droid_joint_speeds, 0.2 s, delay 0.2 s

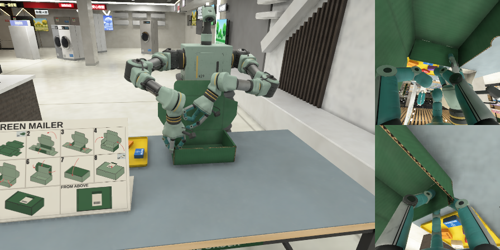R joints 91 35 -106 72 -107 99 -101, 551 -265 59, -19 3 -98, 25 -96 -8, 13, tips 0 -13 149, -2 11 145, -18 7 142. L joints 76 3 -76 85 -122 77 99, 495 -194 142, 4 -59 -81, 74 56 -37, 9, tips 0 0 147, 16 -10 108, -16 -10 108. Torso joints 325. Base. Camera 1437 -387 553, -90 18 -39, 19 98 2

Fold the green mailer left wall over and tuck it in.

[0.00, -0.06, -0.02, -0.10, 0.02, 0.00, -0.22, 0.89, 0.000, 0.000, 0.000, 0.000, 0.000, 0.000, 0.000, 0.000, 0.000, -0.05, -0.08, 0.02, -0.11, -0.03, -0.06, 0.06, 0.93, 0.000, 0.000, 0.000, 0.000, 0.000, 0.000, 0.000, 0.000, 0.000, 0.000, 0.000, 0.000, 0.00]
